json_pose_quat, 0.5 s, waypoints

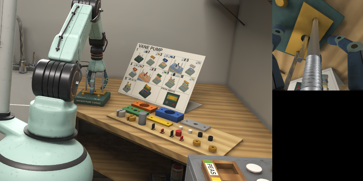R 497 346 57, 1 1 -100, 87 49 1, 77, tips 0 -77 146, 27 16 148, -27 16 148. Base. Camera -626 -762 558, 76 57 -31, 62 -78 7
{"arm": {"position": [0.497, 0.346, 0.057], "rotation": [0.004, 0.507, 0.862, 0.005], "gripper": 0.077, "thumb": [0.000, -0.077, 0.146], "index": [0.027, 0.016, 0.148], "middle": [-0.027, 0.016, 0.148]}, "base": [0.000, 0.000, 0.000]}

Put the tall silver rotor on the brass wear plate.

{"arm": {"position": [0.497, 0.346, 0.066], "rotation": [0.002, 0.512, 0.859, 0.004], "gripper": 0.136, "thumb": [0.000, -0.082, 0.146], "index": [0.063, 0.037, 0.146], "middle": [-0.063, 0.037, 0.146]}}
